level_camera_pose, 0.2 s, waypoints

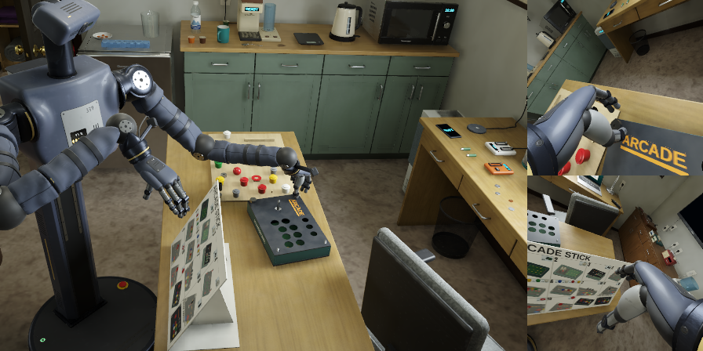R -200 778 1019, 0 100 0, 92 0 -39, 96, tips 15 -12 123, 21 106 124, 4 106 125, -13 107 122, -28 104 102. L 209 1060 1493, 1 100 0, -56 0 -83, 40, tips 16 -20 124, 24 -74 126, 7 -74 125, -10 -40 66, -21 -39 59. Base. Camera 1130, 4 55 83, 100 -7 0
R450695505500600500592500461096t500500500i500500500m500500500r500500500l500500500 L552765623501600500444500417040t500500500i500500500m500500500r500500500l500500500 B500500500

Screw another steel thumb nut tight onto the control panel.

R450694505 L549765623501600500450500413041t499501500
